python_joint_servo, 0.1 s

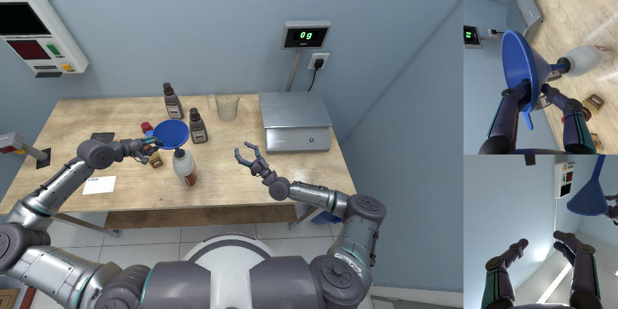R joints 59 50 92 116 -72 36 -137, 395 -50 279, 72 64 26, -67 74 0, 30, tips 0 -21 96, 8 20 97, -8 20 97. L joints 114 74 70 108 -65 -41 -21, 397 207 308, 53 -59 -61, -42 44 -79, 0, tips 0 5 95, 8 -5 97, -8 -4 97. Torso joints 474. Camera 48 -2 818, 52 -2 -86, -4 -100 0
right.servo_j([1.030, 0.873, 1.606, 2.021, -1.254, 0.637, -2.384])
right.gripper.move(0.030)
right.move_thumb(0.000, -0.021, 0.096)
right.move_index(0.008, 0.020, 0.097)
right.move_middle(-0.008, 0.020, 0.097)
left.servo_j([1.996, 1.286, 1.220, 1.886, -1.138, -0.714, -0.371])
left.gripper.move(0.000)
left.move_thumb(0.000, 0.005, 0.095)
left.move_index(0.008, -0.005, 0.097)
left.move_middle(-0.008, -0.004, 0.097)
torso.move(0.474)

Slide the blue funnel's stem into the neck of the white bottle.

left.servo_j([1.947, 1.301, 1.196, 1.900, -1.132, -0.640, -0.415])
left.move_thumb(0.000, -0.005, 0.090)
left.move_index(0.008, 0.003, 0.093)
left.move_middle(-0.008, 0.003, 0.093)
